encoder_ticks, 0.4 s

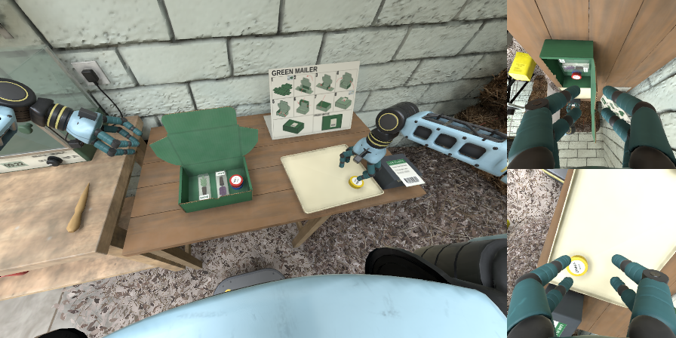R joints 97 89 -109 106 87 -78 -9, 400 -445 100, 0 1 -100, 89 45 1, 55, tips 18 -36 130, 19 36 131, -19 36 131, -19 -36 131. L joints 75 55 -66 68 122 -87 -166, 554 260 232, 2 -71 -70, 100 2 0, 30, tips 18 23 131, 19 -23 131, -19 -23 131, -19 23 131. Torso joints 703. Base. Head -12 54. Camera 125 -16 593, 57 -12 -81, -21 -98 0
3147,3055,808,3252,3039,1166,1943,55,18,-36,130,19,36,131,-19,36,131,-19,-36,131,2898,2673,1299,2825,3431,1063,155,30,18,23,131,19,-23,131,-19,-23,131,-19,23,131,703,0,0,2048,1911,2663

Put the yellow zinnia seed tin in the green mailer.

3131,3095,820,3187,3044,1169,1788,55,18,-36,130,19,36,131,-19,37,131,-19,-36,131,2898,2673,1299,2823,3431,1063,154,30,18,23,131,19,-23,131,-19,-23,131,-19,23,131,703,0,0,2048,1911,2662
